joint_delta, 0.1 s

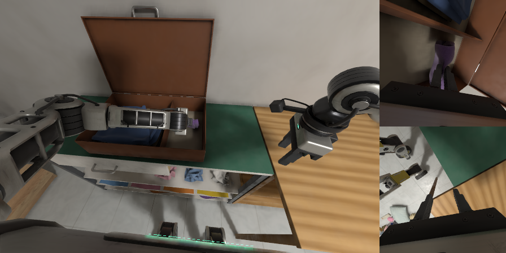R joints 76 70 -76 133 -93 94 -9, 320 -250 219, 0 0 -100, 94 -33 0, 51. L joints 68 25 -100 95 24 -68 0, 534 72 85, 67 0 -75, 75 0 67, 8. Torso joints 441. Base. Head 5 50. Camera 117 7 550, 64 6 -77, 9 -100 0

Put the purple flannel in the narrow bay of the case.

R502500501500502502501500 L498496495486536513488496 T499 B500500500 E500500
